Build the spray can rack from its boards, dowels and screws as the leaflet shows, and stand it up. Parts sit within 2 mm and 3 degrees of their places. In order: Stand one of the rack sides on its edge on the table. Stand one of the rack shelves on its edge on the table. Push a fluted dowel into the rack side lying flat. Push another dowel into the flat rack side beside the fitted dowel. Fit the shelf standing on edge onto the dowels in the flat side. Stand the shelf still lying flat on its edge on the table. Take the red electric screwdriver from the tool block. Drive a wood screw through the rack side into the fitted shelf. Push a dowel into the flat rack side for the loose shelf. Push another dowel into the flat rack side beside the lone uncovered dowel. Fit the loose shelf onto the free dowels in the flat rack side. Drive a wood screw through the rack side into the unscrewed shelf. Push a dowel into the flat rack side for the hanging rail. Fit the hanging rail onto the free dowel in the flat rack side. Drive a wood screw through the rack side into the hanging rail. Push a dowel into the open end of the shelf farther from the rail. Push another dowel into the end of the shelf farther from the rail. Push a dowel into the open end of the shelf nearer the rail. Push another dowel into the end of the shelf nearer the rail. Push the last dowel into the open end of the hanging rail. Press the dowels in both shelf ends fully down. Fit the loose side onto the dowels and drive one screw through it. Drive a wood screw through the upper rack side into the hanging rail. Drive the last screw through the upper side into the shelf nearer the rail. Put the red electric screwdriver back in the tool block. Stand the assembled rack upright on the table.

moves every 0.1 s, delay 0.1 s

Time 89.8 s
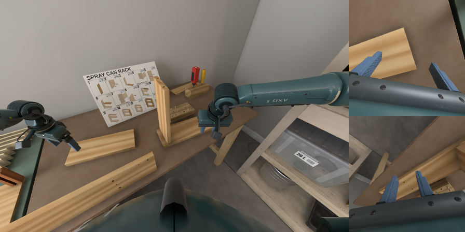C542 R531597332500597526400500500040e601524295 L375615324501600501403500523108e365543251 E500542

B486535489
B487533490
B487530491
B488527491
B490524492
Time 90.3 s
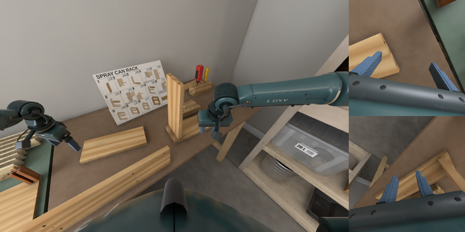C542 R531597332500597526400500500040e601524295 L375615324501600501403500523108e365543251 E500542

B492521493
B493518494
B494514495
B495511497
B497507498
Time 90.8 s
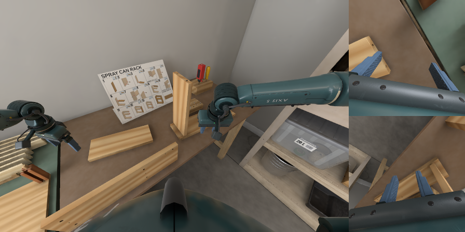C542 R531597332500597526400500500040e600524294 L375615324501600501403500523108e364543251 E500542

hold
hold
hold
hold
hold
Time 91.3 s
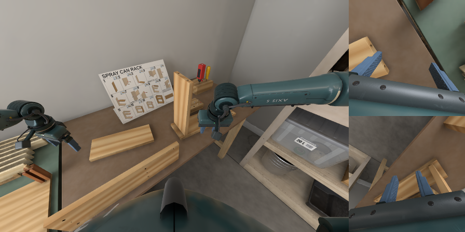C542 R531597332500597526400500500040e600524294 L375615324501600501403500523108e363543251 E500542

R500489500501496499460 L501500499500506501460
R500477500501491498500 L503500498501513502460
R500461500502485498500 L504501497501520504460
R500450500502481497500 L505501496501525505460
R500445499503479496500 L506501495501528505460
